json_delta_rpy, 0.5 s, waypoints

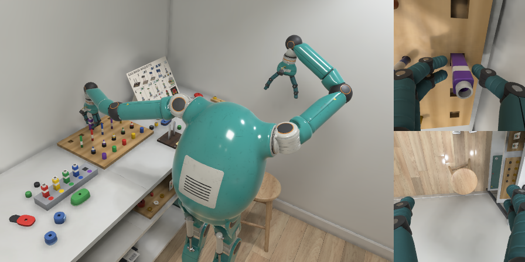R 361 -89 1233, 0 0 -100, 0 100 0, 126, tips 0 -75 146, 12 74 147, -12 74 147. L 1 845 839, 1 11 -99, -3 99 11, 34, tips 0 27 146, 12 -25 146, -12 -25 146. Base. Camera -1104 -435 1896, 74 39 -55, 52 -85 9

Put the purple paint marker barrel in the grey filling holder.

{"right": {"position": {"x": 0.0, "y": 0.1, "z": 0.0}}, "left": {"position": {"x": 1.2, "y": -0.4, "z": -1.0}, "rotation": {"roll": 0.0, "pitch": 0.0, "yaw": 0.5}, "grip": 0.15, "thumb": {"thumb_x": 0.0, "thumb_y": -8.8, "thumb_z": -0.6}, "index": {"index_x": 0.0, "index_y": 6.9, "index_z": 0.0}, "middle": {"middle_x": 0.0, "middle_y": 8.6, "middle_z": 0.0}}, "base": {"forward": -0.1, "left": 0.0, "turn_left": 0.0}}
